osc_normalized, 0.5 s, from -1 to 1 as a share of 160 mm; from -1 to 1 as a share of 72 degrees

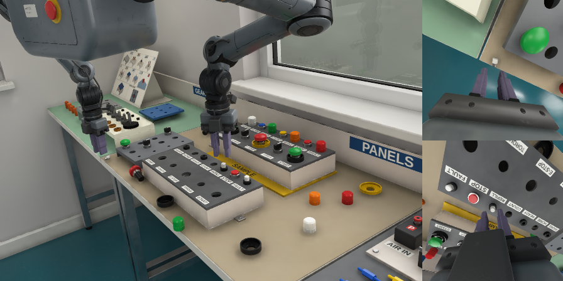R 322 -49 122, 0 0 -100, -43 90 0, 22. L 239 480 44, 0 0 -100, 2 -100 0, 26. Base. Camera -474 -803 601, 66 66 -37, 67 -73 -10

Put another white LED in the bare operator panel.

[0.000, 0.000, 0.000, 0.000, 0.000, 0.000, 0.52, 0.013, -0.014, -0.159, 0.000, 0.000, 0.010, 0.45, 0.000, 0.000, 0.000]
